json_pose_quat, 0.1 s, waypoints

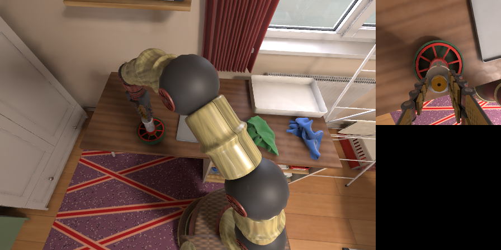R 532 422 188, 0 0 -100, -33 -94 0, 37. Camera 45 198 929, 50 1 -86, 2 -100 0
{"arm": {"position": [0.532, 0.422, 0.188], "rotation": [0.002, 0.986, -0.169, -0.001], "gripper": 0.037}}

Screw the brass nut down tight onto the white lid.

{"arm": {"rotation": [0.001, 0.985, -0.174, 0.000], "gripper": 0.016}}
